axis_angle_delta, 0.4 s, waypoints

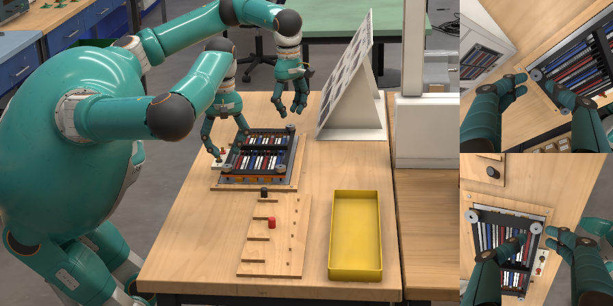R 390 -166 90, 0 0 -100, -99 -17 0, 28, tips 0 -23 145, 12 22 146, -12 22 147. L 539 92 92, 0 0 -100, -70 -72 0, 28, tips 0 23 145, 12 -22 146, -12 -22 146. Base. Camera 575 -1830 779, -10 92 -39, 100 8 -6

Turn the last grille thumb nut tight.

right position: 0.1 0.0 -3.7; rotation: -0.07 0.11 -0.99 0.1; thumb: 0.0 0.0 0.0; index: 0.0 -0.1 -0.1; middle: 0.0 0.0 0.0
left position: -0.1 0.1 -3.8; gripper: 2.8; thumb: 0.0 0.0 0.0; index: 0.0 0.0 0.0; middle: 0.0 0.0 0.0
base: 0.0 0.0 0.0
